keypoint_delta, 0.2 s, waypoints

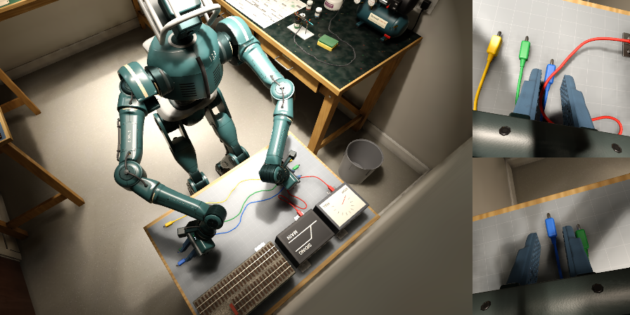R -200 1001 215, -54 75 -37, -56 0 83, 27. L 208 1001 516, 54 76 36, 55 0 -83, 24. Base. Camera 1057, -2 86 52, 100 3 0

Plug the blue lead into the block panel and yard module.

R496508498499500501503500493 L526508517498499502503499495 B500500500
